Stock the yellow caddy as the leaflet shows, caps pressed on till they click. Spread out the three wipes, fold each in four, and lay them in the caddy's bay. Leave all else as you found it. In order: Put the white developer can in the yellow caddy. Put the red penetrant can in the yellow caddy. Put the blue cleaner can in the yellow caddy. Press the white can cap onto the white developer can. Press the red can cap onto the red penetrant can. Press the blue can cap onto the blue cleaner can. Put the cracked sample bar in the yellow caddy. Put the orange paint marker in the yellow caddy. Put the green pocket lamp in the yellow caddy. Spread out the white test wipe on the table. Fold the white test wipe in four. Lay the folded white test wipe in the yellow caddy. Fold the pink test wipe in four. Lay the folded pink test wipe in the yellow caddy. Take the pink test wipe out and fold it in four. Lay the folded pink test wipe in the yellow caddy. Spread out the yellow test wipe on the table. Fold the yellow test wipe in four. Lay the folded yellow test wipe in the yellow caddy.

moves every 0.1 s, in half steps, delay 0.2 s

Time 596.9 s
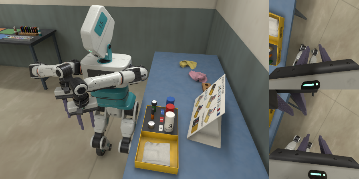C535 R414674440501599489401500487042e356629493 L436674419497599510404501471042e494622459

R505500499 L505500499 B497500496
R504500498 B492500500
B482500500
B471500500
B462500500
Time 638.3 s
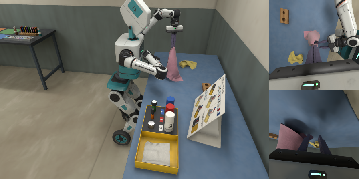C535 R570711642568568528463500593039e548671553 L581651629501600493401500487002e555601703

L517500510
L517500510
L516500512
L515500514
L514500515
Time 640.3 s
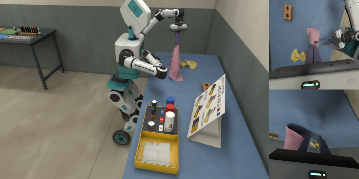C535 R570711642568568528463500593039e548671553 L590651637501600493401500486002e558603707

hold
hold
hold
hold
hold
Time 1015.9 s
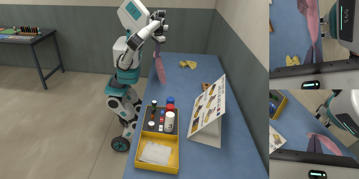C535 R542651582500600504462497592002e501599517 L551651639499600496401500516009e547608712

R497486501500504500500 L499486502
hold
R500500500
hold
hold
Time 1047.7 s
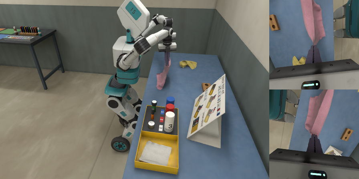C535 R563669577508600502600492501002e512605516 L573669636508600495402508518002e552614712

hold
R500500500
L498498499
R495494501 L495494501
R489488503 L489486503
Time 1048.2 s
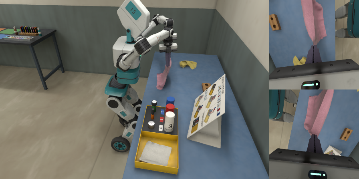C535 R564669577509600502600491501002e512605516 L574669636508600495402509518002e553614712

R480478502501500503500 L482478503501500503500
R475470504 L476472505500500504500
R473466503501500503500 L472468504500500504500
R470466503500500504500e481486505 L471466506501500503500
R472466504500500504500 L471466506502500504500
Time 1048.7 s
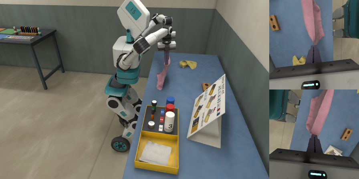C535 R559664577507600502600492501002e509603516 L570664637506600495402507517002e551612712

R472470504500500504500 L471468506
R472476504 L471472506501500503500
R469482505501502503500 L471476506500500504500
R467488504501500503500 L470482508
R467496504501500503500 L468488507501500503500e484488507
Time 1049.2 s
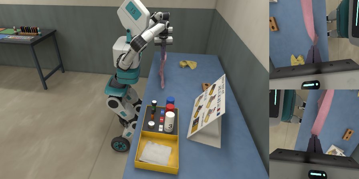C535 R551656579505600502600495500002e504600517 L562655639503600496402504518002e547609713

R467500504501500503500 L468492507
R467500504501500503500 L468492507501500503500
R466500503500500504500 L467490509501500503500
R465500505 L465490508501500503500
R467500504501500503500 L467490509501500503500
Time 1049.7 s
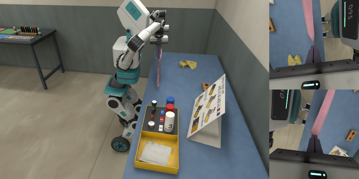C535 R543655580503600503600497500002e501600515 L554652641501600496402502518002e544607715

R470500503 L470492508
R477500503 L479494504501500503500
R487500502 L487496502
R495500501501500503500 L495498501
hold
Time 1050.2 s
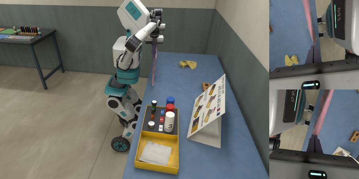C535 R534655581501600503600499500002e498600514 L545650642499600497402500517002e542606716

hold
hold
hold
hold
hold
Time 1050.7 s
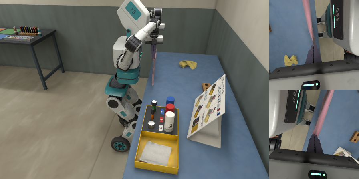C535 R534655581500600504600500500002e498600514 L545650643499600497402500518002e542606716

hold
hold
hold
hold
hold
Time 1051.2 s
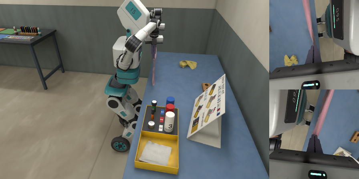C535 R534655581500600504600500500002e498600514 L545650643499600497402500518002e542606716

hold
hold
hold
R504504498 L504504500
R508510498 L507510500
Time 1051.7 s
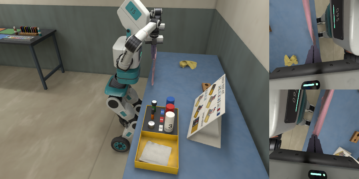C535 R534655581500600504600500500002e498600514 L545650643499600497402500518002e542606716

R511516497 L513516498
R514518496 L514516499
R516516496 L517516498
R519514495499500497500 L520514498
R522512494 L523512497499500497500e503502499
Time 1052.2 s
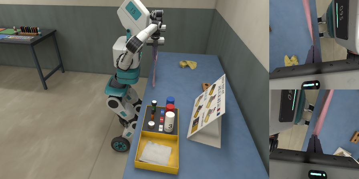C535 R537659580500600504600500500002e500601513 L548654642499600497402500518002e544608716

R524512495 L524512495e501500498
R524510495 L524510495
R525510496 L525512496
R525512496499500497500 L525512496501500498500
R526514495e505500503 L525512496
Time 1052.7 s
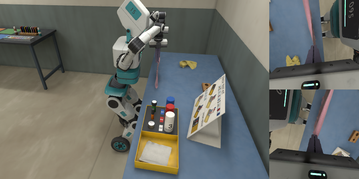C535 R544662579501600503600499500002e503603513 L555657641500600496402500518002e546609716

R526514495499500497500 L526512495499500497500
R531514495 L531514495
R534514494499500497500 L533516496499500497500
R534516494499500497500 L534516494500500496500
R532516493500500496500 L532516493
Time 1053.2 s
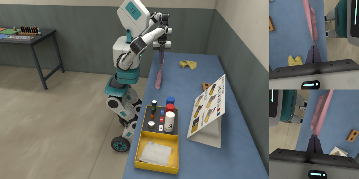C535 R552666577503600503600497500002e506603514 L563661640502600496402502518002e549611714

R532516493 L531516495499500497500
R531518495499500497500 L531518495498500496500
R531520495498500496500 L531520495499500495500
R528520496499500495500 L530520497
R526520495 L528520496500500496500
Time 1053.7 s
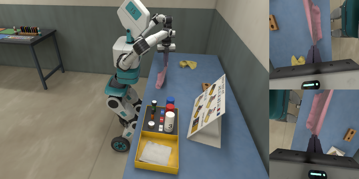C535 R561671576506600502600494500002e511605515 L571666638505600496402506518002e552614713

R522518494499500497500 L524518495e503502499
R518514497499500497500 L518514497499500497500
R510508499499500497500 L508506498
hold
hold
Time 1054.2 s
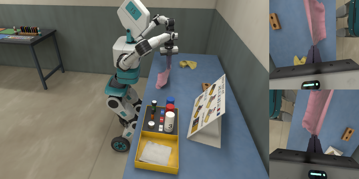C535 R566675575509600502600491501002e513607515 L577670637507600495402508518002e553615712

hold
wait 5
R505504499 L507504500
R511508497 L513508498499500497500
R518514497499500497500 L520514498
R524518495 L523518497499500497500
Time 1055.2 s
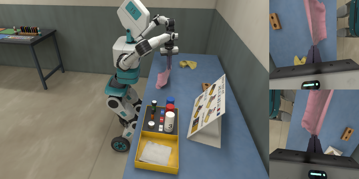C535 R567676575509600502600491501002e514607515 L578671637508600495402509518002e553616712

R528520496499500497500 L528522496499500497500
R528520496500500496500 L531522495499500497500
R529520494 L531520495500500496500
R529520494499500497500 L529520494
R528522496498500496500 L529522494499500497500
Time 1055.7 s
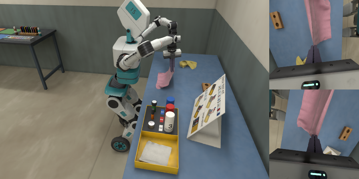C535 R574681574512599502599488501002e517609516 L586676636511599495402512518002e556619710

R526522495499500495500 L528522496498500496500
R526522495 L525524496499500495500
R524522495500502496500 L525524496
R524524495 L526526495500500496500
R524524495499500497500e510504506 L526526495
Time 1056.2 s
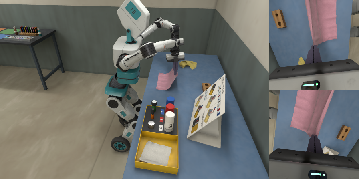C535 R581687572515599501599485501002e521611516 L593682634514599494403515518002e558621709

R524524495499500495500 L525524496499500497500
R523522497 L525524496499500495500
R521524496499500497500 L524524495
R522524494499500497500 L523524497499500497500e504504493
R520522498499500497500 L521524496499500497500
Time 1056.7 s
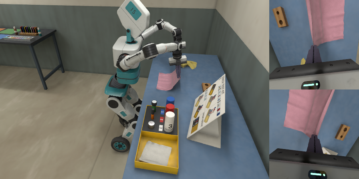C535 R588694571518598500598482500002e524614518 L600690633517598494403518517002e561625707

R515522497499500497500 L518522497
R515520497499500497500 L517524498499500497500
R514518496499500497500 L515520497
R508514498 L511514497
R505508499 L507508500
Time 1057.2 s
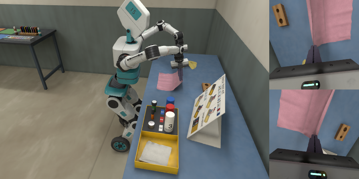C535 R593700570520598500598480500002e527616519 L605696632519598493404520517002e563628706

L504504500
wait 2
R500500500
R499500502500498500500 L497498501
R492500502500494500500 L492498502
R483500502499490502500 L482498503
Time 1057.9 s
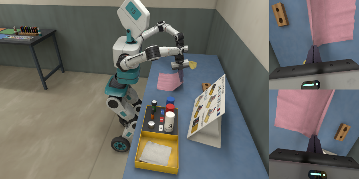C535 R594701570521598500598479501002e528617519 L606697632519598493404520517002e563628706

R475498504498484503500 L469498505
R466498506497478505500 L459498506501500503500
R461498507496474507500 L457498507
R461500507496472507500 L457498507502498504500
R463502508497472505500 L457500507501500503500
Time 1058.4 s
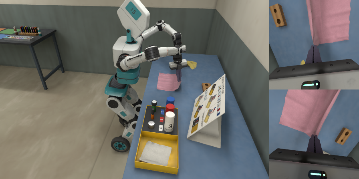C535 R587701571518598501597482515002e526617516 L599697633519598493403520517002e561627709

R464506507495472504500 L458504505
R466512506496470502500 L459512506500500500500
R468516507498468503500 L462518506499500497500
R469518505498466503500e494504490 L464522507499500497500e493496512
R471518506497466501500 L464522507499500497500
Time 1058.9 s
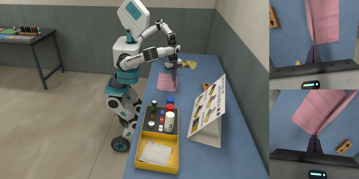C535 R577702573514599502590487543002e524618513 L587698635518598493403519517002e559627713

R471518506497466501500 L465520505499500497500
R471518506497468501500 L466520506499500497500
R471518506499470502500 L469520505500500496500
R474518505499470502500 L469520505500500496500
R477518503497472501500 L473522503499500497500
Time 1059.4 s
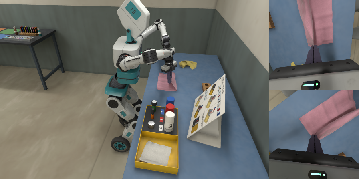C535 R569707575512599503572489569002e523620511 L578704637522597493404523517002e558626716

R480518502497476501500 L477524503499500497500
R482516503499478502500 L479524504499500497500
R482516503500478500500 L480524502499500497500
R484516504500478500500 L482522503499500497500
R485516503500480500500 L482520503499500497500
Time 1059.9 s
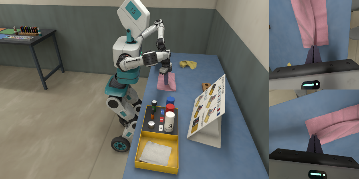C535 R563712576510599504553491584002e523623509 L571710638526596492405527517002e559628716

R489512503500484500500 L487516502499500497500
R493508500500490500500 L493510500
L497504501
hold
hold
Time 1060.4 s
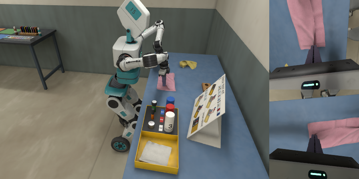C535 R560715576510599506540491591002e523625508 L567714638528596492406529517002e559629715

R500500500
R497500501 L497500501e497492498
R493502500500496500500 L496502500499500497500
R487502502500494500500 L493504500
R484504504500492500500e497494501 L490508501
R479506504500490500500 L487508502499500497500
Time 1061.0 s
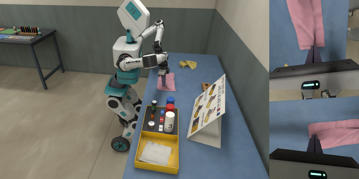C535 R558716576510599506538491592002e523625507 L566715638529595491406530516002e559628715

R476508505500490500500 L486508501
R477508503501492498500 L487510502499500497500
R482508503501492498500 L490510501499500497500
R486508504501492498500 L492510502499500497500
R489512503502492501500 L495512501499500497500
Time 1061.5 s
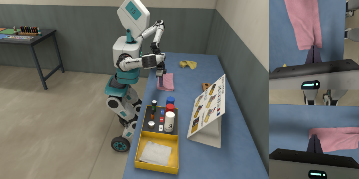C535 R553718578510599507530490595002e521625506 L563718638531595491407532516002e560629713

R493512500502494501500 L495512501
R496508500500496500500 L497508501501500498500
R496504500 L497504501
R497502501501498498500
hold
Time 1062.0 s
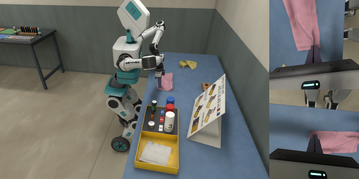C535 R551720578510599508525489596002e522626506 L562720639533594491407534516002e561630712

R500500500500500500500
hold
R501500498500500500508 L500502500501500503507
R500502496497500501500 L497504501502500508500
R499504495 L495504501501500510500
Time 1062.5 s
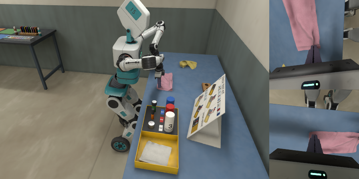C535 R551720578510599509525489596002e521627505 L562720639533594491407534516002e561630712

R499504497497500501500
R499502497497500501511 L496500500500500504512
R500502493496500500500 L493502500503500511500
R499502490495500501512 L490504501503500518512
R497502489495502501500 L490502501502500520500
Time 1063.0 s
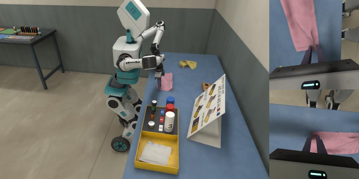C535 R551721576510599506525492597021e522626506 L560721639524597493405525517020e561631713

R497498489495502501509 L489498503502500517510
R497492489 L489492503502500508500
R500484493 L492484502
R499474497 L496474500
R500464500 L498464499e488478505
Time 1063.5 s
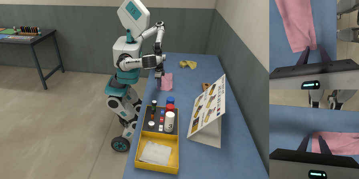C535 R550719574509600502526496597042e521625506 L558719640513599494402514517042e561631715

R500454500e479478500 L500456500e484474507
R500458500 L500458500e486480508
R500478500 L500476500e493490505
R500496500 Le498496499
hold
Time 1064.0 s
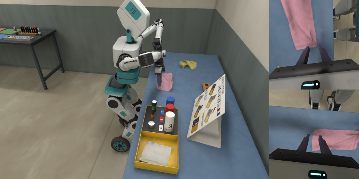C535 R550710574509600502526496597042e517621505 L557710640513599494403514517042e557626716

hold
R500500500500494500503 L502500501499498502500
R500498500499488502500 L504500500501494503500
R500498500499480502500 L507498500501490503500
R500498500498472503500 L508496498501488503500
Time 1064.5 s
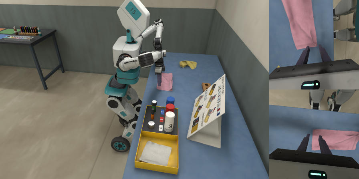C535 R550710574508600502521496598042e517622505 L558710640512599495402513515042e557626716

R500498500498468503500 L510496499500484504500
R499498502498466503500 L510496499501484505500
R499498502498464503500 L512496500501484505500
R500498500496462502500 L512496500501484505500
R500496500496464502500 L512496500500482504500
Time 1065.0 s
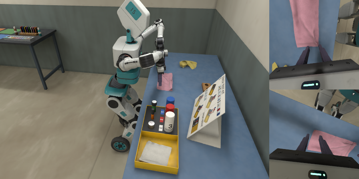C535 R550709574505600502491498600045e518624505 L561709639509600497400509501042e558626715

R499496502498466503500e506498506 L511496497501482503500
R499498502497464505500 L511496497502484504500
R500498500497464505500 L513496498501484505500
R498498499498464503500 L512496500501484505500
R498496499498466503500 L510494499500484504500
